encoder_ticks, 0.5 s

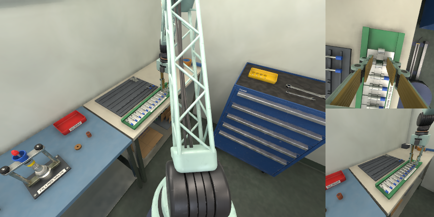R joints 50 47 96 0 37 -141, 556 -640 48, 0 -1 -100, -100 -2 0, 41. Torso joints 153. Camera 27 143 726, 42 -58 -70, -81 -58 0
2622,2581,3138,2043,2468,441,41,153

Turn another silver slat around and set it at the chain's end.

2619,2578,3149,2046,2462,440,32,153
